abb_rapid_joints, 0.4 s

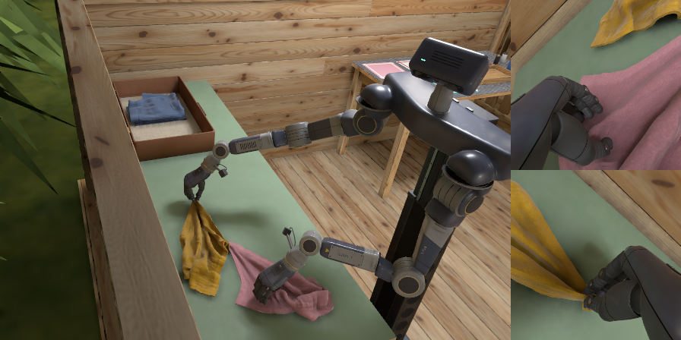R joints 49 59 -68 29 77 -40 -35, 619 -489 34, 0 0 -100, 100 2 0, 0, tips 15 37 125, 22 51 126, 4 51 127, -13 47 122, -27 49 109. L joints 4 20 -44 77 -12 -63 46, 513 21 17, 1 -1 -100, -100 -1 -1, 36, tips 16 -21 124, 22 -72 126, 4 -73 125, -13 -73 122, -28 -76 109. Torso joints 665. Base. Camera 991 843 1165, -35 -74 -58, -93 37 9
T_ROB_R: MoveAbsJ [49.4,58.6,-67.8,28.6,77.4,-39.7,-35.1], vmax, fine, tool0;
T_ROB_R: g_MoveTo 0.0;
T_ROB_R: Set_thumb [15.1,37.0,125.4];
T_ROB_R: Set_index [22.1,50.6,125.8];
T_ROB_R: Set_middle [3.7,50.8,127.4];
T_ROB_R: Set_ring [-12.8,46.9,122.1];
T_ROB_R: Set_little [-27.2,48.8,109.5];
T_ROB_L: MoveAbsJ [3.6,19.6,-44.1,76.8,-12.2,-62.7,46.2], vmax, fine, tool0;
T_ROB_L: g_MoveTo 36.4;
T_ROB_L: Set_thumb [16.0,-21.3,124.2];
T_ROB_L: Set_index [22.0,-72.3,125.5];
T_ROB_L: Set_middle [4.1,-73.1,125.1];
T_ROB_L: Set_ring [-12.7,-73.4,121.7];
T_ROB_L: Set_little [-27.6,-75.5,109.5];
Set_torso [664.9];
Set_base [0.0,0.0,0.0];

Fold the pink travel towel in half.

T_ROB_R: MoveAbsJ [49.4,59.8,-70.5,27.1,78.6,-38.0,-32.1], vmax, fine, tool0;
T_ROB_R: Set_thumb [22.3,86.4,95.2];
T_ROB_R: Set_index [17.6,23.2,110.6];
T_ROB_R: Set_middle [5.6,34.0,117.5];
T_ROB_R: Set_ring [-12.7,47.6,122.0];
T_ROB_R: Set_little [-27.0,49.6,109.4];
T_ROB_L: MoveAbsJ [3.7,19.3,-44.1,76.1,-12.5,-62.6,46.4], vmax, fine, tool0;
T_ROB_L: g_MoveTo 38.3;
T_ROB_L: Set_thumb [14.7,-19.3,124.7];
T_ROB_L: Set_index [21.2,-72.0,125.2];
T_ROB_L: Set_middle [3.3,-73.9,125.6];
T_ROB_L: Set_ring [-12.7,-74.1,121.6];
T_ROB_L: Set_little [-27.5,-75.7,109.5];
Set_base [0.0,0.1,0.0];
